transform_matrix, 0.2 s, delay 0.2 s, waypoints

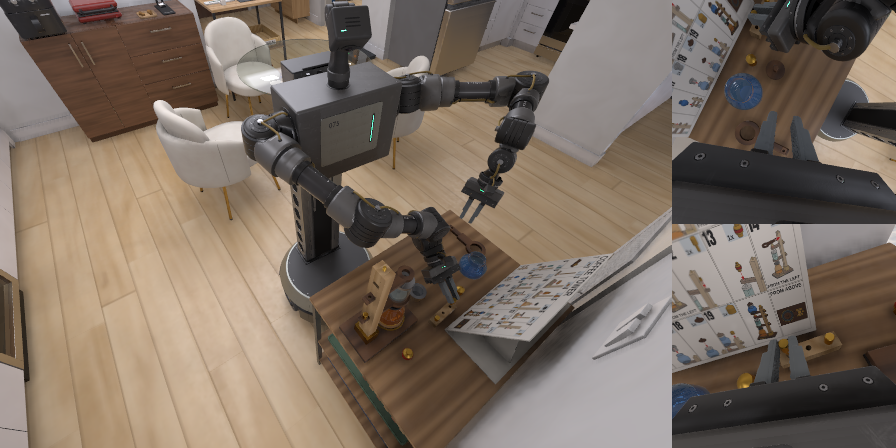R 622 94 71, 82 -1 -58, -2 -100 0, 14. L 462 263 205, 11 -36 -93, -94 -33 1, 21. Base. Camera 795 -466 953, -54 34 -77, 52 86 2
right matrix: 0.575 -0.017 0.818 0.622 -0.012 -1.000 -0.012 0.094 0.818 -0.003 -0.575 0.071; gripper: 0.014
left matrix: 0.310 -0.944 0.114 0.462 -0.874 -0.330 -0.357 0.263 0.374 0.011 -0.927 0.205; gripper: 0.021
base: 0.000 0.000 0.000

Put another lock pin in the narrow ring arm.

right matrix: 0.575 0.053 0.817 0.613 0.028 -0.999 0.045 0.095 0.818 -0.003 -0.575 0.176; gripper: 0.008
left matrix: 0.310 -0.944 0.114 0.461 -0.874 -0.330 -0.356 0.263 0.374 0.010 -0.927 0.205
base: 0.000 0.000 0.001
